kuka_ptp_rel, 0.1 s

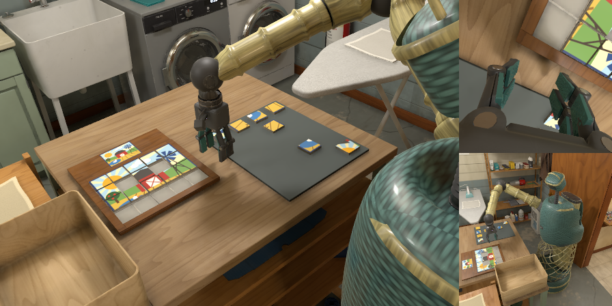R joints 122 28 59 103 115 71 -35, 720 -46 65, 1 0 -100, 99 15 1, 62. Torso joints 518. Base. Camera -112 534 794, 64 -48 -59, -65 -76 -8

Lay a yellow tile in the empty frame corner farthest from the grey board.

PTP_REL {A1 1.93, A2 1.92, A3 -2.09, A4 2.43, A5 0.24, A6 -1.15, A7 7.68}
